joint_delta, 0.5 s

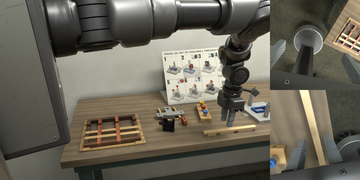R joints 77 99 -120 74 -49 13 -6, 168 -774 61, 0 1 -100, -97 26 0, 34. L joints 143 -3 -116 92 -58 52 -173, 457 -5 480, 0 0 -100, 0 -100 0, 110. Torso joints 870. Base. Camera -330 -188 525, 85 -32 -41, -37 -93 -5

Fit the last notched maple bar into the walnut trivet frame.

R449423368417679586572500 B500500500
